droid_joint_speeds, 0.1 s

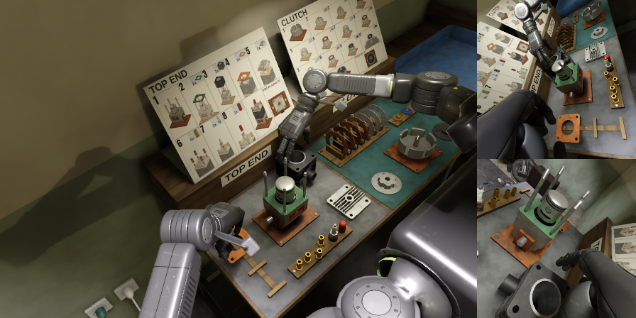R joints 71 33 -75 66 108 -73 -71, 525 -139 965, 0 -1 -100, -11 99 -1, 96, tips 15 -12 123, 23 106 124, 6 106 125, -10 40 67, -21 39 60. L joints 77 82 -73 129 100 -58 -15, 337 239 1090, 0 0 -100, -50 87 0, 15, tips 17 -25 106, 17 -67 107, 6 -44 74, -10 -40 66, -21 -39 59. Torso joints 392. Base. Camera -42 435 1787, 58 -37 -72, -62 -78 -10

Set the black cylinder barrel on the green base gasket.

[0.06, 0.00, -0.30, -0.08, 0.20, 0.19, -0.14, 0.00, 0.000, 0.000, 0.000, 0.000, 0.000, 0.000, 0.000, 0.000, 0.000, 0.000, 0.000, 0.000, 0.000, 0.000, 0.000, 0.01, 0.00, 0.01, 0.00, 0.01, -0.01, 0.00, 0.84, 0.010, -0.004, 0.000, 0.002, -0.021, 0.001, 0.000, 0.000, 0.000, 0.000, 0.000, 0.000, 0.000, 0.000, 0.000, -0.003, 0.000, 0.000, 0.00]
